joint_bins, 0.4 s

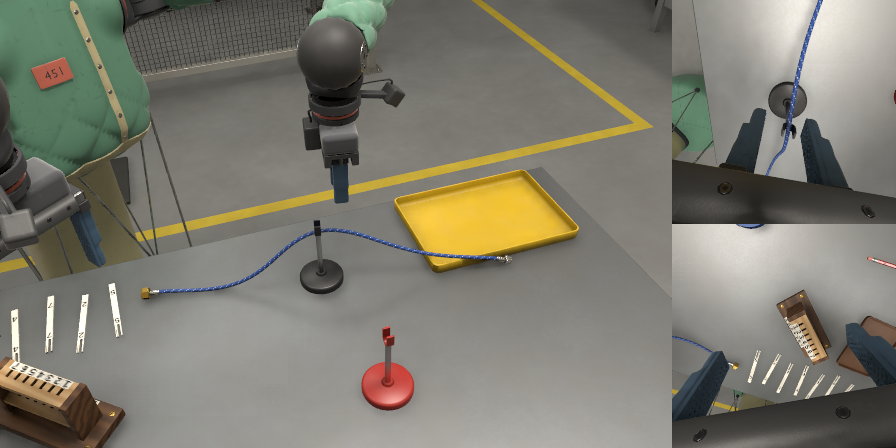R joints 120 61 -104 104 -74 99 -138, 728 -401 289, 0 0 -100, 0 -100 0, 110. L joints 105 28 -98 97 102 -88 112, 781 14 176, -1 1 -100, 69 -72 -1, 34. Torso joints 582. Camera 1226 -544 714, -48 59 -65, 80 60 -5

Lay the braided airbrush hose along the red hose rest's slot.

128 128 128 128 128 128 128 255 123 124 126 128 123 133 132 79 128
